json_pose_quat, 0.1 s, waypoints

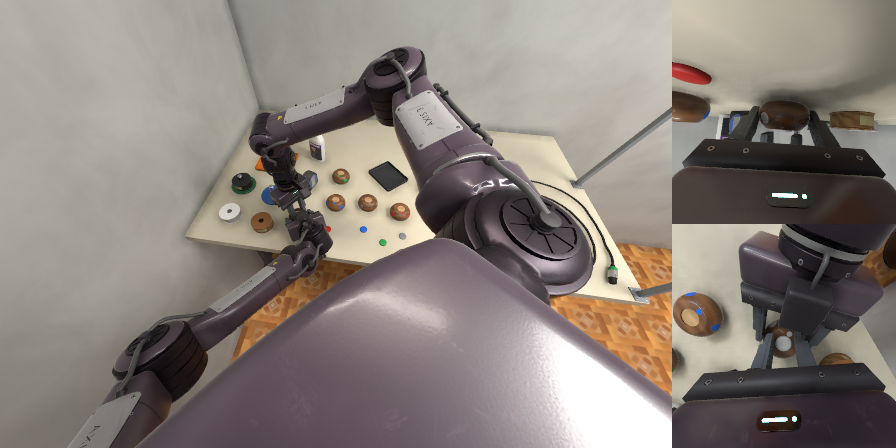R 504 -242 52, -14 -2 -99, -10 99 0, 28. L 511 -242 20, 79 -21 -57, 26 97 0, 69. Camera 108 -49 647, 40 -36 -84, -67 -75 0
{"right": {"position": [0.504, -0.242, 0.052], "rotation": [0.072, 0.051, -0.996, 0.005], "gripper": 0.028}, "left": {"position": [0.511, -0.242, 0.020], "rotation": [0.458, 0.116, 0.879, -0.062], "gripper": 0.069}}

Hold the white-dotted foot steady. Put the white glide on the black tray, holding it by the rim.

{"right": {"position": [0.504, -0.243, 0.048], "rotation": [0.074, 0.050, -0.996, 0.002]}, "left": {"rotation": [0.459, 0.118, 0.879, -0.059], "gripper": 0.059}}
